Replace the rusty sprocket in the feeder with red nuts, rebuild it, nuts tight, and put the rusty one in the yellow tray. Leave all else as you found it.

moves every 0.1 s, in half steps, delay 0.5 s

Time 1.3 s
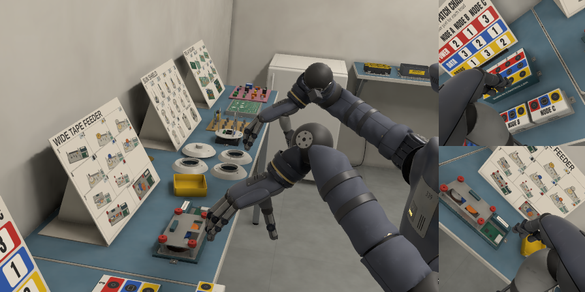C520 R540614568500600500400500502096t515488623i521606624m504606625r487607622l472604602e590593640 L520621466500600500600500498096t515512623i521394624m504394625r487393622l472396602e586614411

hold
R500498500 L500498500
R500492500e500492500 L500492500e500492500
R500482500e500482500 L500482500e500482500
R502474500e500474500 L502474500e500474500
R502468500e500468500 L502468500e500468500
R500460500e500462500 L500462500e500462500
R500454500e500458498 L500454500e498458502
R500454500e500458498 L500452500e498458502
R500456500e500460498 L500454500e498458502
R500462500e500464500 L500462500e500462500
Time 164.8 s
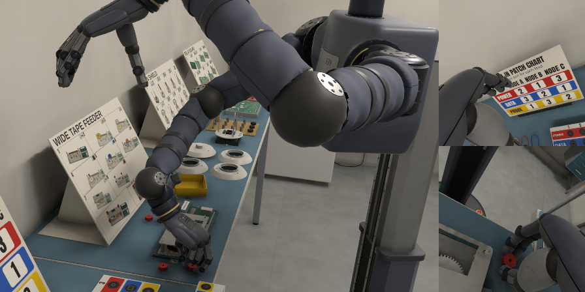C520 R495669509500600500595500469013t515533624i524560625m506562624r490542556l478541551e496590579 L458547450500600500599500511096t515512623i521394624m504394625r487393622l472396602e531541404

R500496500t500497500i500503500m500503500
R500490500t500496500i500504500m500504500
R501480502t500496500i500505500m500504500r500500503l500500503
R501466502r500499504l500499503
R500454500t500498500r500499508l501498506
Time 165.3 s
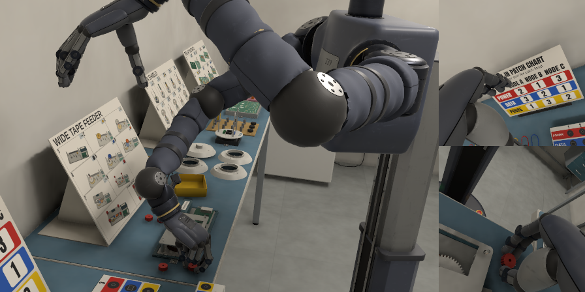C520 R496669509500600500595500469016t515531624i524562625m506563625r490542556l478541551e496590579 L458547450500600500599500511096t515512623i521394624m504394625r487393622l472396602e531541404

R499446498l500499504
R500446500l500500503e485472513
R500466500r500500502l500500502
hold
Rr500500501
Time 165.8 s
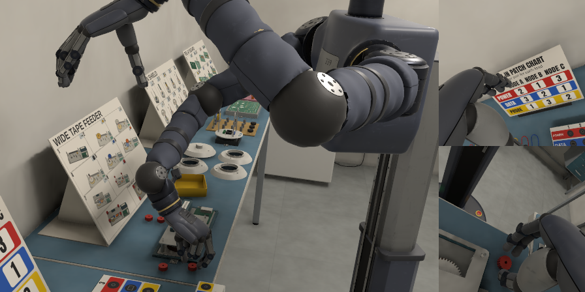C520 R496664509500600499595500469026t515527624i524567625m506568625r490541559l478541553e494587582 L458547450500600500599500511096t515512623i521394624m504394625r487393622l472396602e531541404

R500500500l501500501
R501498502500506500500i499500500l501500501
R498498507500530500500t501504500i499498500m500498500
R494500514500558500500t500499500i499500500m500501500
R492500523500576500500t501505499i500497499m500498499e512502588
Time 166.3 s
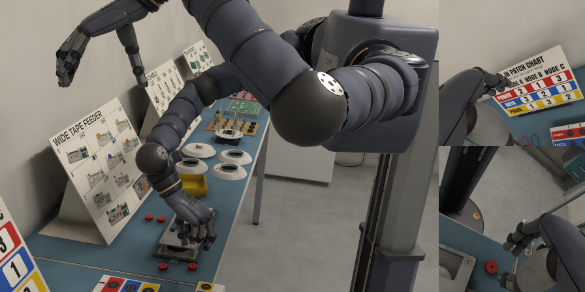C520 R495655509500600499595500469027t515526624i524568625m506568625r490540565l478539558e493583584 L458547450500600500599500511096t515512623i521394624m504394625r487393622l472396602e531541404

R490500530500588500500t500499500i500501500m500500501e518496599
R487500535500592500500m500500501e522490598
R486500537500594500500e533498595
R484498540498596501500e561534591
R485498542498598499500e596574581
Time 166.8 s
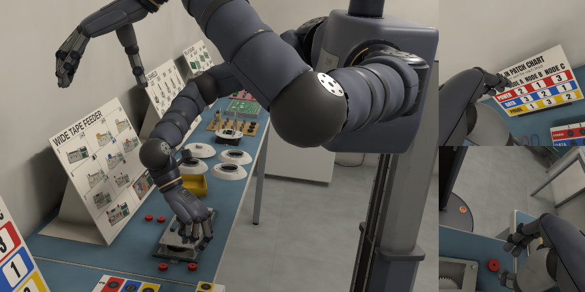C520 R494655512500600500577500436025t515527624i523567625m506568625r490541566l479539559e494583597 L458547450500600500599500511096t515512623i521394624m504394625r487393622l472396602e531541404

R481500549500600500500e609582561
R477502557502604499500e601568542
R476502555502606499500
R478502548502608501500
R480504541502608501500
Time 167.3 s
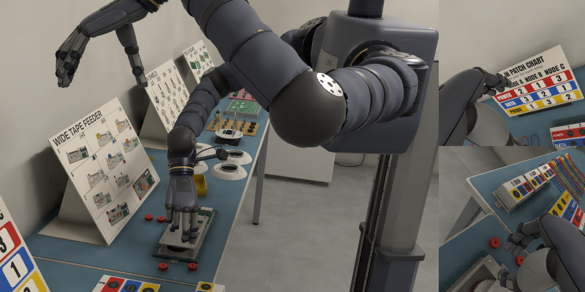C520 R490654522500600499498499400026t515527624i523568625m506567626r490541566l479539559e508590622 L457547450500600500599500511096t515512623i521394624m504394625r487393622l472396602e531541404

R483506536501602502500
R488510530502594499500e542554444
R491514521502586499500e529548434
R495518512502570499500e523540435
R500520506504544499500e514524454
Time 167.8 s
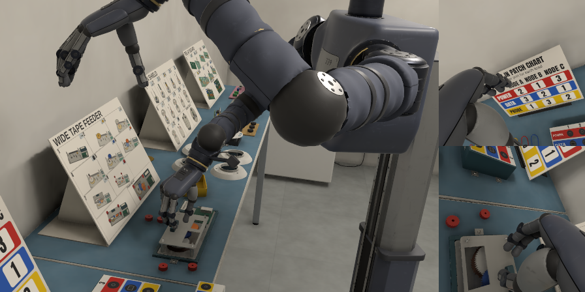C520 R484654537500600499410500456026t515527624i523568625m506567626r490541566l479539559e532607625 L458547451500600500599500511096t515512623i521394624m504394625r487393622l472396602e531541404

R501520502504522499500
R502520499
R502516501
hold
R500502500
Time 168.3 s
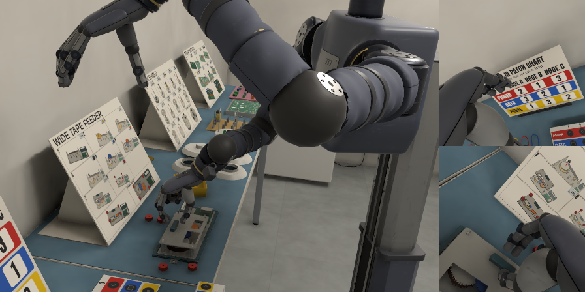C520 R482658541499600500401499514026t515527624i523568625m506567626r490541566l479539559e540618612 L458547450500600500599500511096t515512623i521394624m504394625r487393622l472396602e531541404

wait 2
Rt500505501i500494501m500495500
Rt500509501i500490500
Ri500495500m500494500
Ri500499499m500494500
R501504502t501505498i500496499m500497499
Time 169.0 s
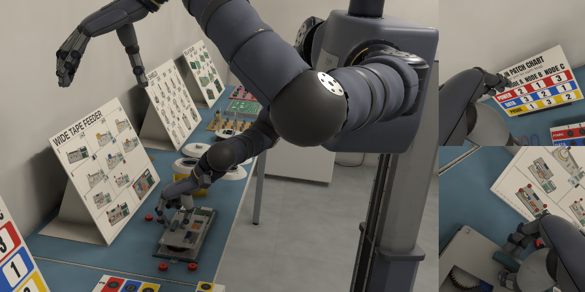C520 R482661541500600501402499517026t515527624i523568625m506567625r490541566l479539559e541619610 L458547450500600500599500511096t515512623i521394624m504394625r487393622l472396602e531541404

Rt501511496i499492498m500495497r500500498l500500499
Rt502517494i499488497m499493496r500500497l500500497
Rt502518493m499492496
Rm499493497r500500497
Rt502517494i498491497r500500497l501501498
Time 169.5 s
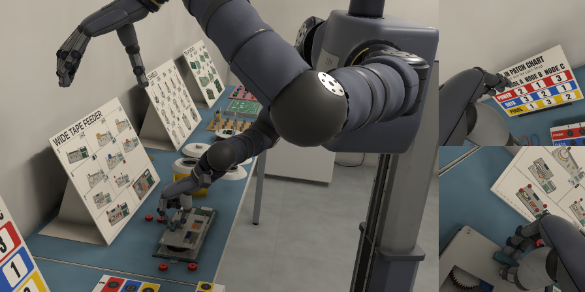C520 R482660541500600501401500517011t515534625i524561625m506560626r490541566l479539559e541619610 L458547450500600500599500511096t515512623i521394624m504394625r487393622l472396602e531541404

Rl501501498
Rr500500497l500501498
R500498500
R501492502r500501497l500500498
R501484502
R500480500t501516494r500501498l500501498
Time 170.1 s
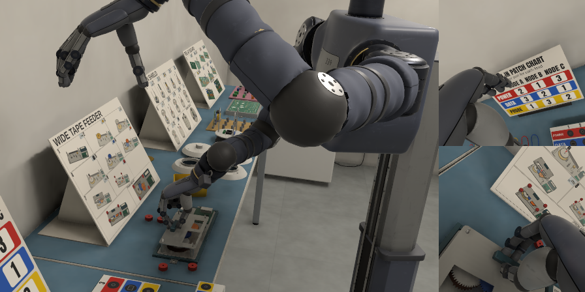C520 R482661541500600501402499517007t515536624i524558625m506559624r490540561l479540555e541619610 L458547450500600500599500511096t515512623i521394624m504394625r487393622l472396602e531541404

R498478499
R489472497r499501499
R473472491498500499500
R447482482
R426494473500500500500e450492462
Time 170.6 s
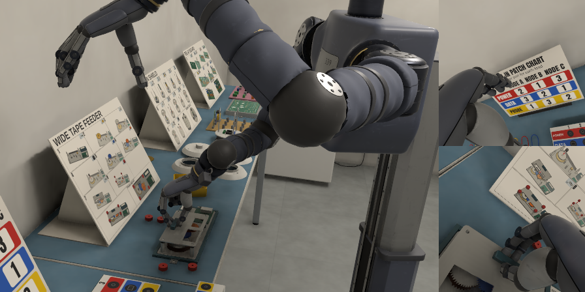C520 R482658541500600501401500517007t515537624i524558625m506559624r490541557l479541552e540619610 L457547450500600500599500511096t515512623i521394624m504394625r487393622l472396602e531541404

R412498467e441486454
R408504468e445484451
R413512471
R431528478i498490497m500494498r500501499l500500499
R466546489
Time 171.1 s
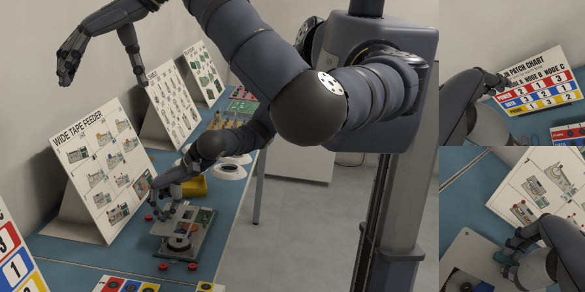C520 R471653537500600500402500517007t514537624i524558625m506559624r490542557l478542552e532618604 L458547451500600500599500511096t515512623i521394624m504394625r487393622l472396602e531541404

R493554498
R502546501t502514495
R502528501t502513496i499491497m500494498
R502512499t502512496i499492497
Rm500495498
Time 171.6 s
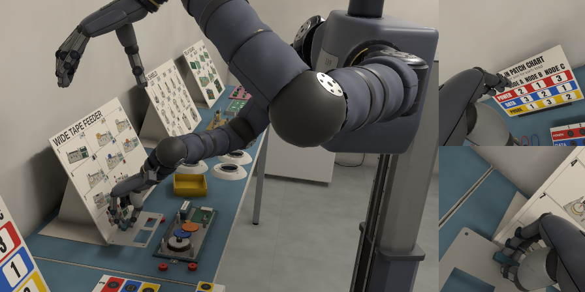C520 R451659530501600500402501517007t514537624i524558626m506559625r490543556l478542551e522615593 L457547450500600500599500511096t515512623i521394624m504394625r487393622l472396602e531541404

Rt503511496i498494497m500496498
Rt503510497
R501502502500504500500i499495498m500497499
R498514501500516500500t502513496i499493498m499496498
R498518499500520500500t502516495i499491497m499494498
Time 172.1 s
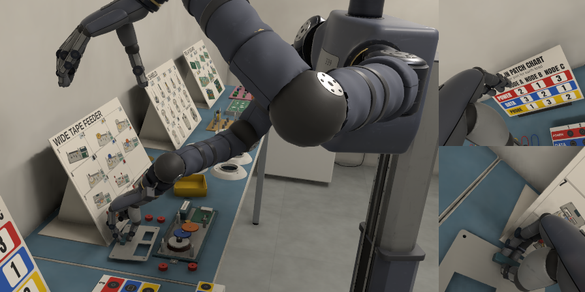C520 R452666530500600500401500517007t514536624i524557625m506559625r490543556l478542551e524616592 L457547450500600500599500511096t515512623i521394624m504394625r487393622l472396602e531541404

R499512498500512500500i498491497
hold
Rt503514496m500495498
Rt503512496i499492497
R501502502t502508498i499495499m500497499
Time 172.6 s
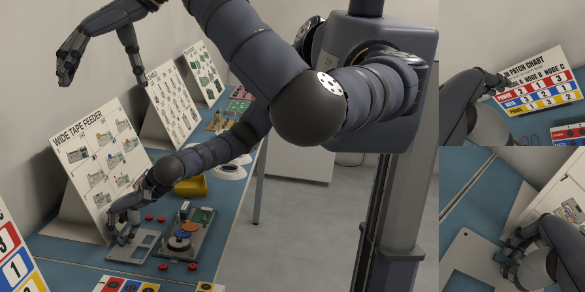C520 R451669530500600500403500526007t514536624i524558625m506559625r490543556l478542551e525616589 L458547451500600500599500511096t515512623i521394624m504394625r487393622l472396602e531541404

Rt500501500i500499500m500499500
R500500500t500499500i500501500m500501500
Rt500498500i500503500m500503500
R501496502t500497500i500504500m500504500
R501488502t500494500i500507500m500506500r500499501l500499501
